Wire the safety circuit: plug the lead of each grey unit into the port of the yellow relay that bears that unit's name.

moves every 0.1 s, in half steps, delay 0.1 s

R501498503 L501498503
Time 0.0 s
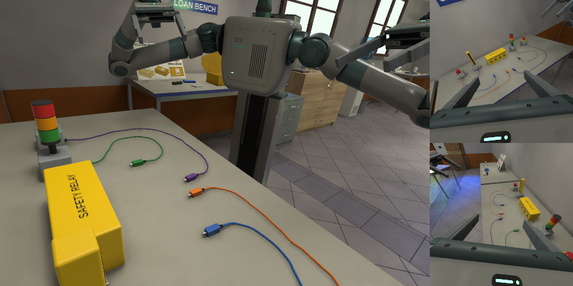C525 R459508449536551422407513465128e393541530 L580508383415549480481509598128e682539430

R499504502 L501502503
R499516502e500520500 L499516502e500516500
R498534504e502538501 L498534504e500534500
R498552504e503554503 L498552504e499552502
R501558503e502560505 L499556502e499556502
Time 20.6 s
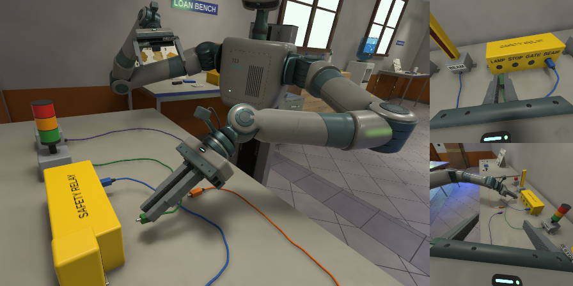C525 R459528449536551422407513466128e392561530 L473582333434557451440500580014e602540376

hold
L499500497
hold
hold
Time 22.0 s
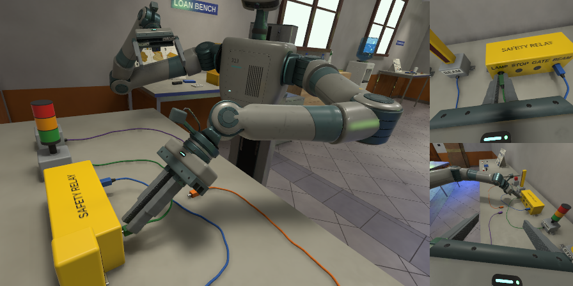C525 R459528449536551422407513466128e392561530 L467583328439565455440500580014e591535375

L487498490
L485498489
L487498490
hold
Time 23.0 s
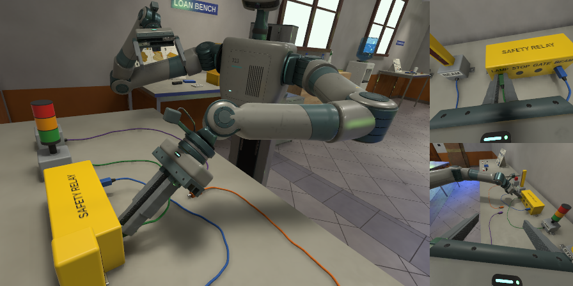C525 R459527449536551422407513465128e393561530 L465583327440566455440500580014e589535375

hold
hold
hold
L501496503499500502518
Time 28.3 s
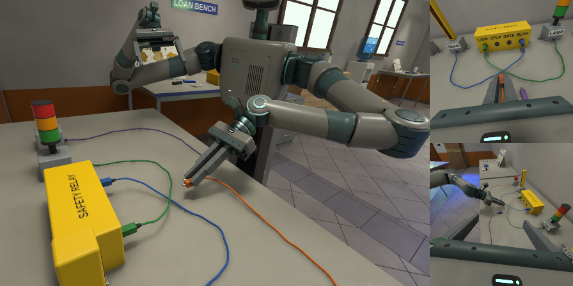C525 R459528449536551422407513466128e393561530 L490582367436557448437500578014e615543378

L390480467500504500500
L385494465500504500500e395496491
L390504467500504500500e398498496
L401508467498504499500e411500500
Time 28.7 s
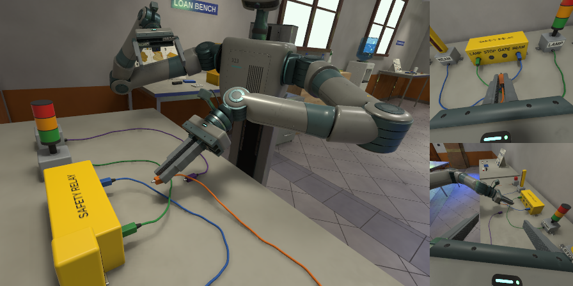C525 R458528449536551422407513466128e393561530 L471579361435558450439500579014e600540376

L420512469e425506503
L437514469e444512505
L451516471e455510505
L463516474
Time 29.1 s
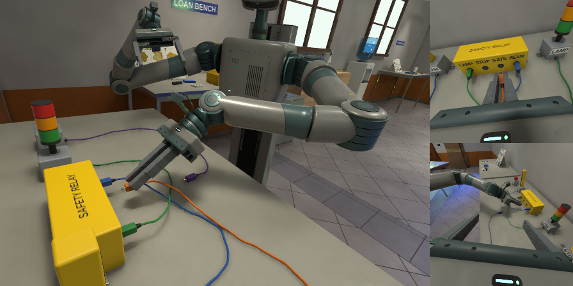C525 R458528449536551422407513466128e393561530 L457582356435558451440500580014e586540376

L477510482
L490504492
hold
hold
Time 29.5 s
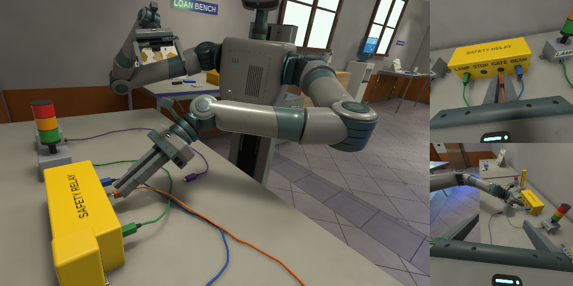C525 R458528449536551422407513466128e393561530 L453584352435558451440500580014e582541376

hold
L495500496
L489500491501502503500
L484498487
L486498488
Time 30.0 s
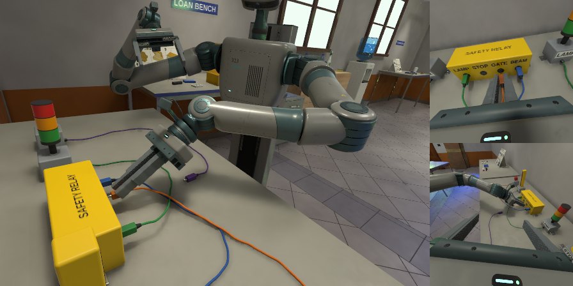C525 R458528449536551422407513466128e393561530 L452584352434557451440500580014e581542377

L487498490
L489498491
L487498490
L486498488
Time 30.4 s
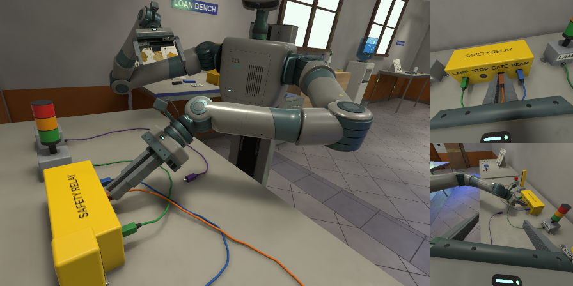C525 R459527449536551422407513465128e393561530 L450584350434558452441499581014e579542377

L488498488
hold
L492498492
hold
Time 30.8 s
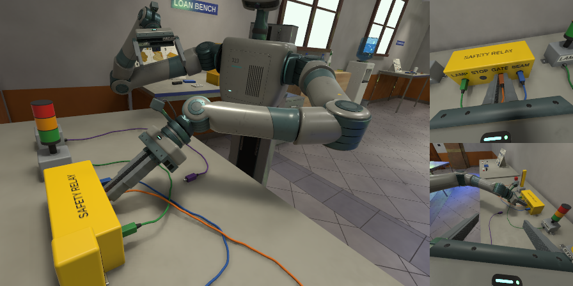C525 R459528449536551422407513465128e393561530 L449584349434558452441499581014e578541377

hold
L501498498
L504498502
L506498502
hold
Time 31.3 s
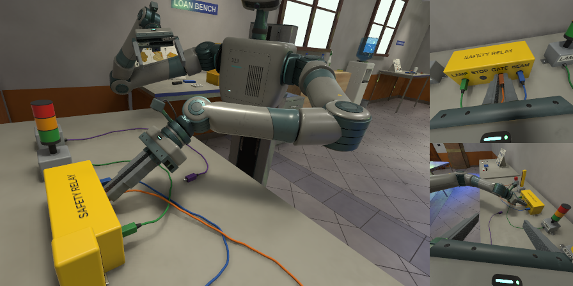C525 R458528449536551422407514466128e393561530 L449584349434557452441499581014e578542377

hold
hold
hold
L502498501500500500518
hold
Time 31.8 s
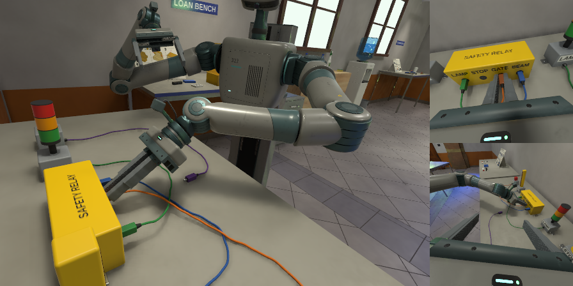C525 R458528449536551422407514466128e392561530 L449584349434557452441499581017e579542377

hold
L500498500
hold
hold
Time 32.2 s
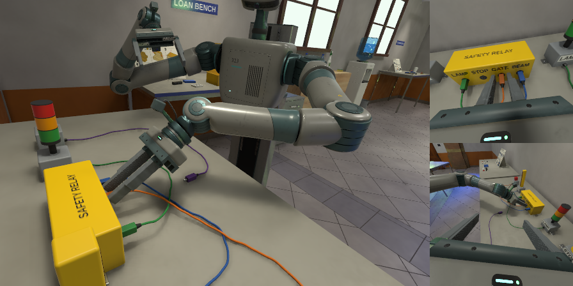C525 R458528449536551422407513465128e393561530 L449584349434557452441499581032e579542377

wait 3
L512482507
L525468517e518478494
L543454531500498500500
L559450546500498500505
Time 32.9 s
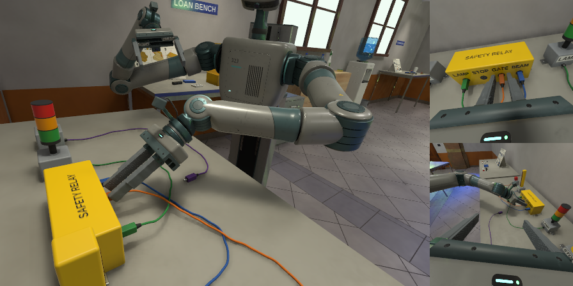C525 R458528449536551422407514465128e393561530 L450582350434557452441499581032e580541377

L572462561500496500500
L585478572500494500503e554496496
L590492579501492498500e548502499
L593498582501490498504e546506500
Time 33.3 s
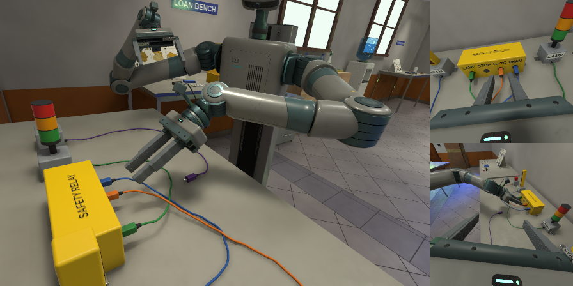C525 R458528449536551422407514465128e393561530 L461575359435557450439499579040e588538375

L595502583501490498500e543508501
L595504583500490500503e538510503
L593506582500490500500
L589510578500490500500
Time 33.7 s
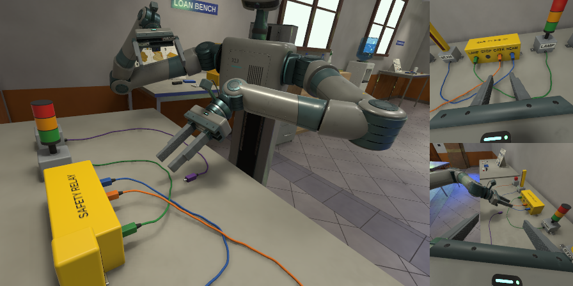C525 R458528449536551422407514465128e393561530 L475575371437557447435500576047e597539375

L575518568
L561526556501496498500e517524505
L548530542e516520504
L534530532
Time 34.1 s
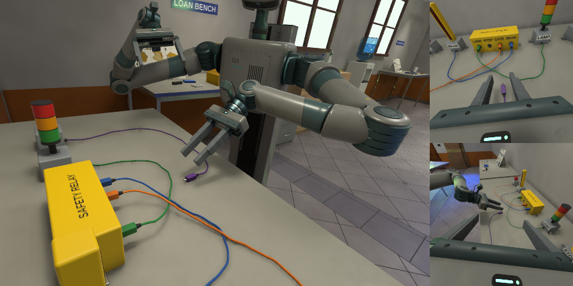C525 R459528449536551422407514465128e393561530 L490578385440557444432500573047e601543376

L522522520
hold
hold
hold
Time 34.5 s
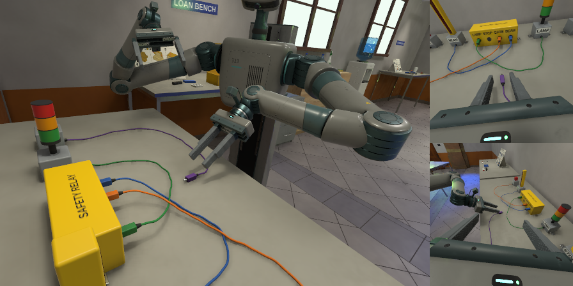C525 R459528449536551422407513465128e393561530 L494582389440557444431500573047e603546377

L502498501
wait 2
L494512493500500500489
L486526488
L481536483
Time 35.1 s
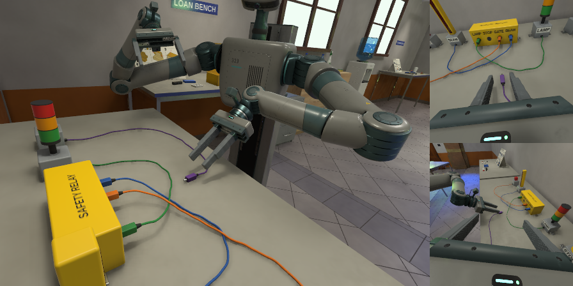C525 R459528449536551422407513465128e393561530 L494583388441557444431500573047e603546377

L481538483499500502494
L485534485
L488532488
L492520492
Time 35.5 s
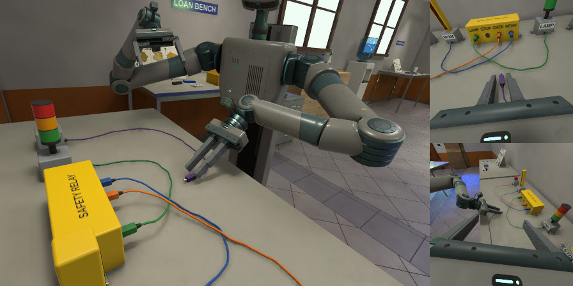C525 R458528449536551422407513466128e393561530 L490590385440557444431500573030e602550378

L497510497
Le497498501
L502498501500500500470
hold
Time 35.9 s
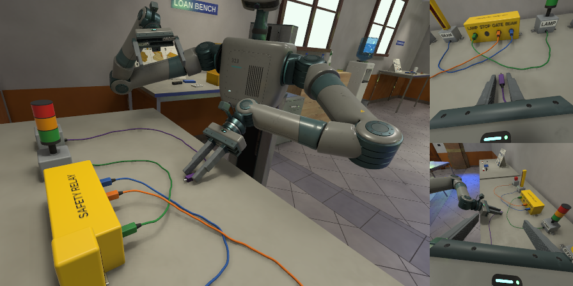C525 R458528449536551422407513466128e393561530 L490592384440557444431500573030e602552378

L502498501
hold
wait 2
L501480498
L499460493
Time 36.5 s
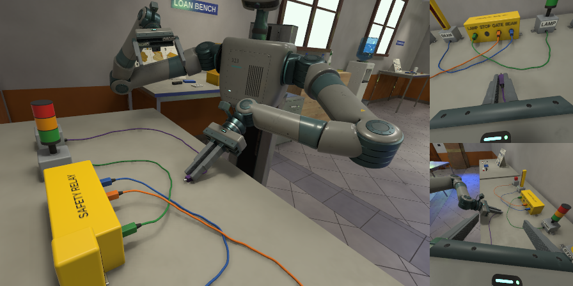C525 R458528449536551422407513466128e393561530 L490592384440557444431500573014e602551378

L491438481e496456490
L483432467e494446489
L469440444500504500500e499448491
L458456424500508500500e507460494
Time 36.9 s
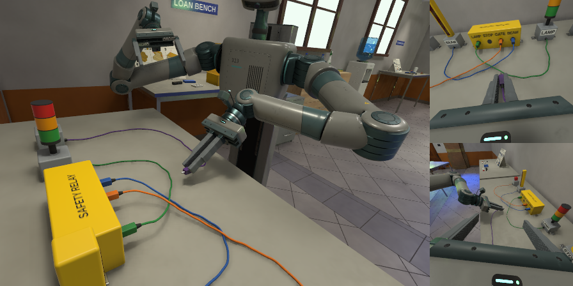C525 R458528449536551422407513466128e393561530 L487582380440557444431500573014e601546377

L448476407500510500500e509470495
L445490399499512502500e501482498
L443500394499510502500e493484497
L444504394499510502500
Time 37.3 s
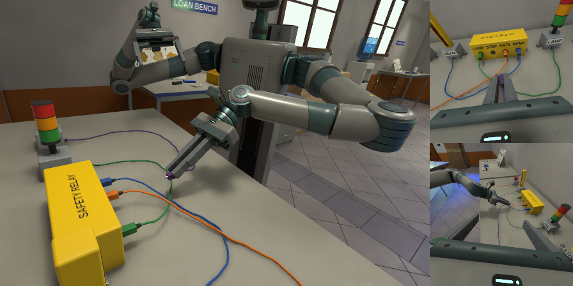C525 R458528449536551422407513466128e393561530 L478579365438558447435500576014e602539376

L445504403499510502500
L448508417497510501500
L453512435
L458516450
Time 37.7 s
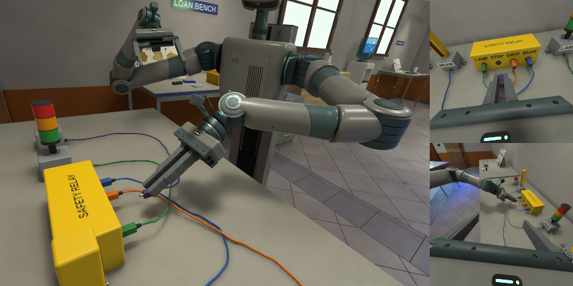C525 R458528449536551422407513466128e393561530 L469580348435557451440500580014e599538375

L462518462500500500500e461508501
L469516472e461504501
L478510484e476502501
Le487502501
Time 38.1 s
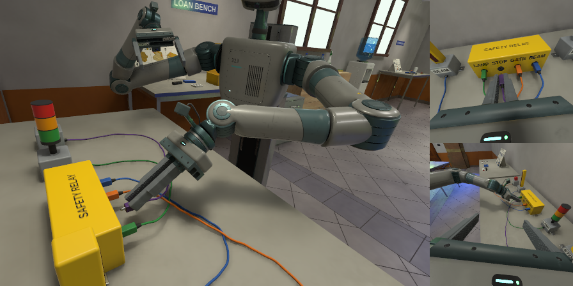C525 R458528449536551422407513466128e393561530 L462583342434557451440500580014e592539375

L498500499
hold
hold
L493498495
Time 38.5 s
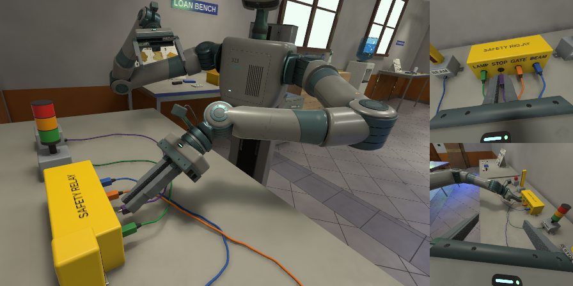C525 R459528449536551422407513465128e393561530 L462584341434557451440500580014e591539375

L487498490
L483498489
L485498489499500502500
L487498490
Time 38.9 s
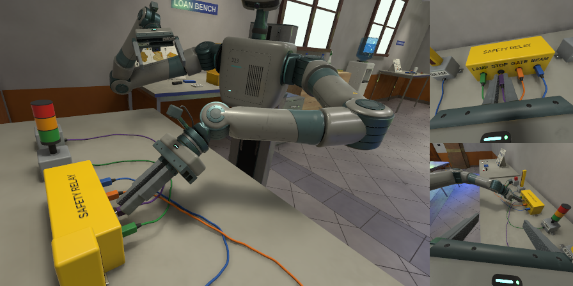C525 R458528449536551422407513466128e393561530 L459584340435558451440500580014e589539376

L487498490
L487498490
L486498488
L488498488
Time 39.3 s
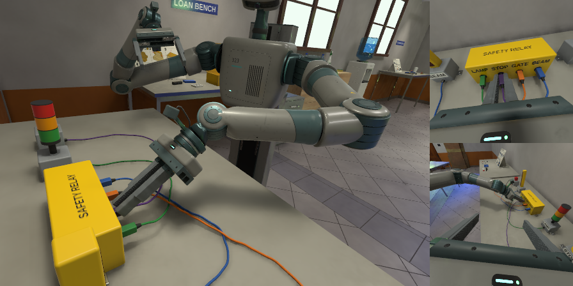C525 R459527449536551422407513465128e393561530 L458584339434558451440500580014e587539376

hold
L492498492
hold
hold
L500498500
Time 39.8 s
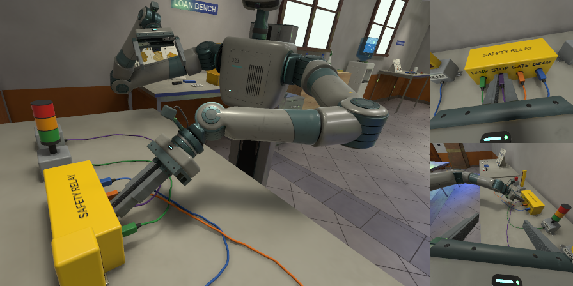C525 R459527449536551422407513465128e393561530 L457584338434558451440500580014e586539376

L504498502
L505498504
hold
L503498503
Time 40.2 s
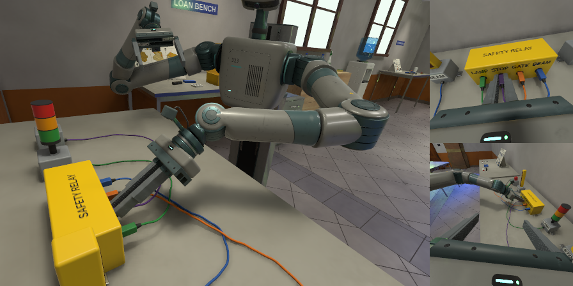C525 R458528449536551422407514466128e393561530 L457584338434557451440500580014e586539376

hold
hold
L501498503500502500518
L500498500
hold
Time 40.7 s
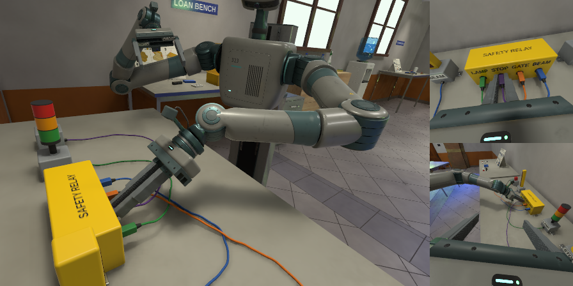C525 R458528449536551422407513466128e393561530 L457584338434557451441500580030e586540376

L504494502
L513482510e508482497
L526464520500498500506e521476496
L543444531e539468495
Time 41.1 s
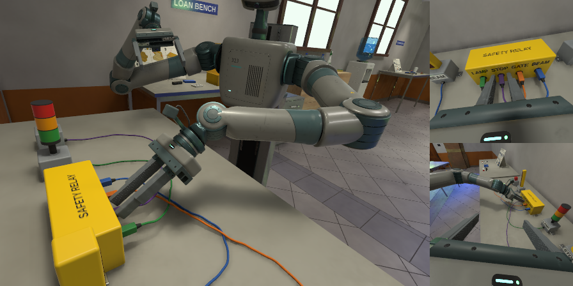C525 R458528449536551422407514466128e393561530 L458582339434557451441500581038e587539376

L556430543500500500518e552466496
L572422552e564458497
L581418560500500500517e570454499
L584418563
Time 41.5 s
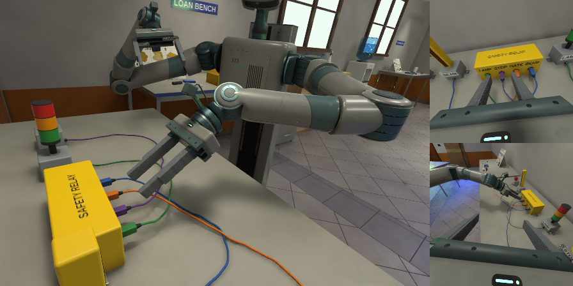C525 R459528449536551422407514465128e393561530 L467571346434556451440500580070e596533375

L582422563503500499507
L568434550
L551450539
L531472524
